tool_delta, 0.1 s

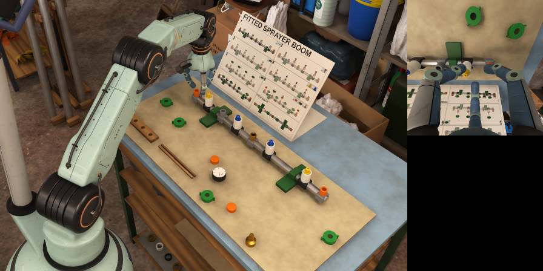R -7 978 1210, 0 100 1, -19 -1 98, 38, tips 0 -28 147, 23 14 147, -23 13 147. Base. Camera 1104, 0 71 70, 100 0 0

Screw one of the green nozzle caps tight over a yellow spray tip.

R536518513501500487513t500494500i506503500m494504500
